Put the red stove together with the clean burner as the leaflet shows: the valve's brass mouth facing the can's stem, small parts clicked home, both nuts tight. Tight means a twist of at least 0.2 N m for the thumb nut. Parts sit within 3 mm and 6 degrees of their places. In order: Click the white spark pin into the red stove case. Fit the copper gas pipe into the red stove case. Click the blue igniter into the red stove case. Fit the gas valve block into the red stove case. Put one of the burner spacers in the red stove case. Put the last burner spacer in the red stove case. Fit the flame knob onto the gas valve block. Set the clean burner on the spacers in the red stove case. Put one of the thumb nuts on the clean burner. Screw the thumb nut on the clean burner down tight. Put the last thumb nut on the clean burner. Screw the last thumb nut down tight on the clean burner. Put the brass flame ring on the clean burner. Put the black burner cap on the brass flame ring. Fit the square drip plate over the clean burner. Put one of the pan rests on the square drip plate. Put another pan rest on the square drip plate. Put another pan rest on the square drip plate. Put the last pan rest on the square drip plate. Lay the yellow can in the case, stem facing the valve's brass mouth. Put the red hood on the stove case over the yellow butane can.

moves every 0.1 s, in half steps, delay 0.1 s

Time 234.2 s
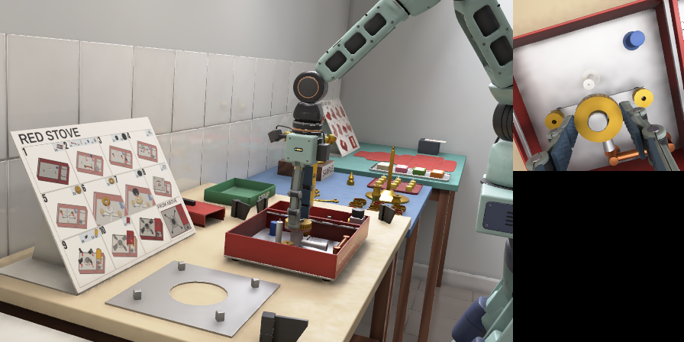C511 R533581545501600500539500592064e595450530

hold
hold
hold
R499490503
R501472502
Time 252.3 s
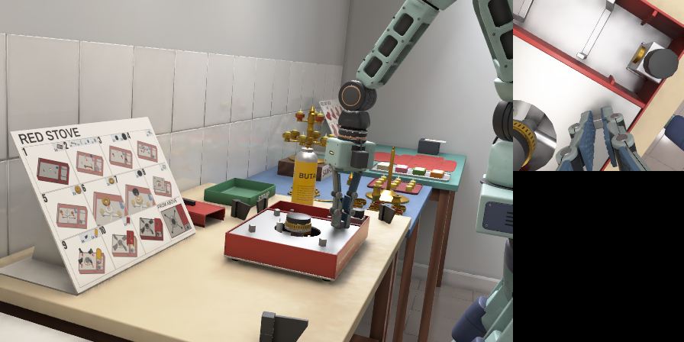C511 R559584556498600499592502538011e605442531

hold
hold
R499502498500500500525
hold
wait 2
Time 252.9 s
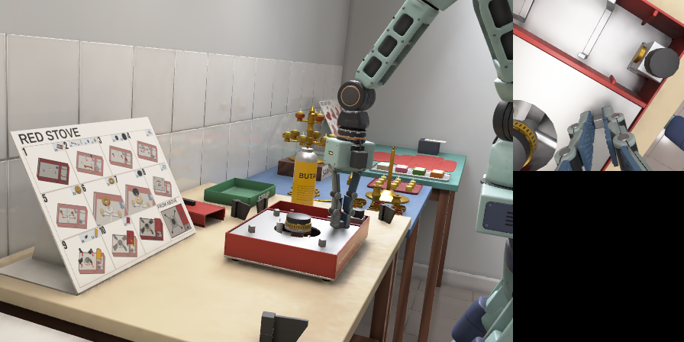C511 R558583556498600500592502538023e605443531

hold
hold
R502492499
R502474499
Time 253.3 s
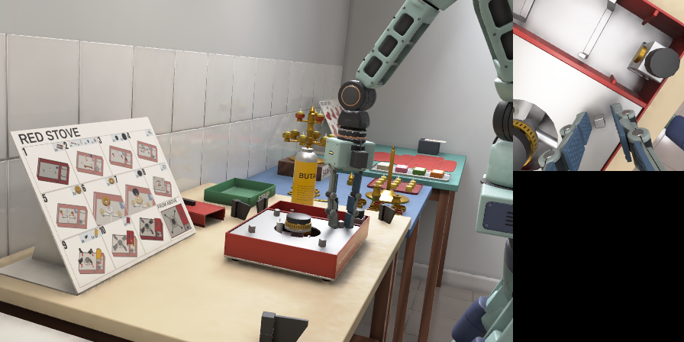C511 R558583556498600499592502538035e606442531

R506452511
R515434527500502500500
R530436553
R546450582499504498500
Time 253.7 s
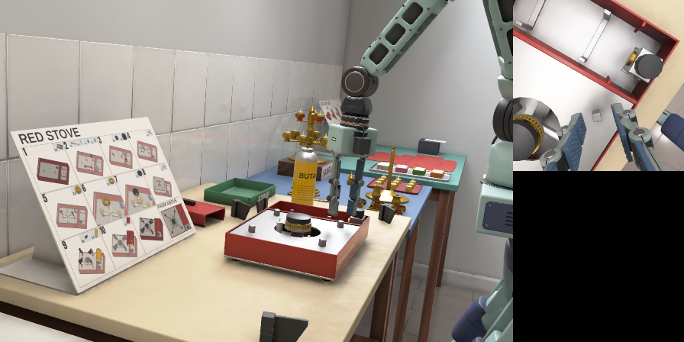C511 R561572559498600499593503538036e617436535

R556468602499506498500
R564482612501506497500e522488537
R564490614501506497500
R563496610501504497500
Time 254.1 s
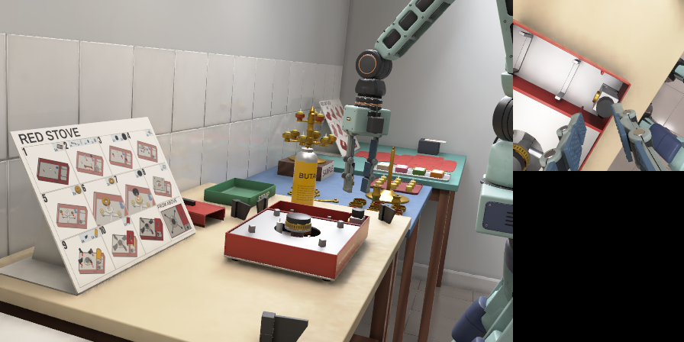C511 R573566581498600498594502534036e622433544

R565502616503504497500
R562506612504504499500
R562510612504506499500
R561516611501506497500
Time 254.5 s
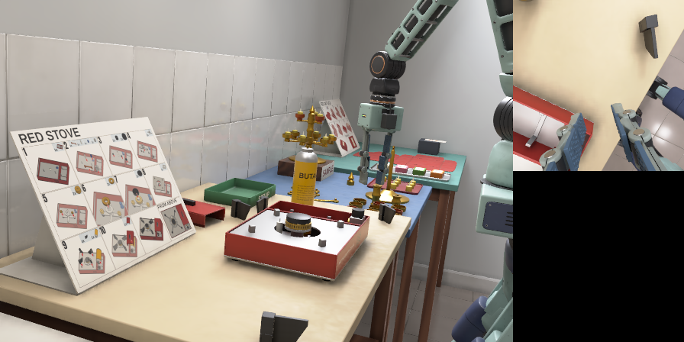C511 R587566605498600499595502531036e619434554

R556524602501504497500
R551530593504504499500
R543536574504504499500
R530542553e464532550
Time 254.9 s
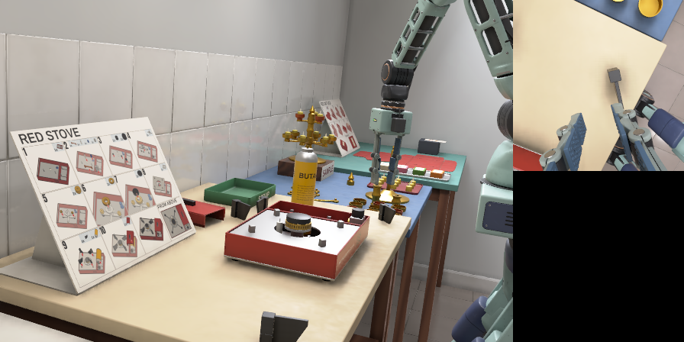C511 R599571626499600499596501527036e611440567

R517544534502502499500
R507538515
R504526505
hold
